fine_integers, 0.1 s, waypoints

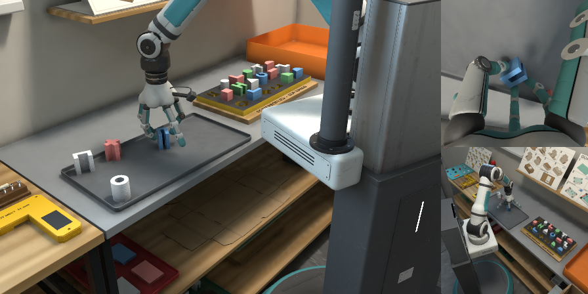R 416 379 832, 0 0 -100, 21 98 0, 42, tips 0 -29 147, 113 -37 129, 17 23 147, -17 24 146, -111 -36 131. Base. Camera -677 764 1410, 78 -41 -48, -47 -88 -2
41611,37909,83241,-3292,-31225,-22,4226,0,-2928,14678,11284,-3652,12911,1695,2346,14660,-1708,2366,14649,-11058,-3576,13133,0,0,0

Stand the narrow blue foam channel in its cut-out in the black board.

41602,37891,83277,-3471,-31220,37,4222,0,-2938,14677,11245,-3648,12951,1693,2363,14656,-1745,2320,14646,-11342,-3678,12832,42,-3,0
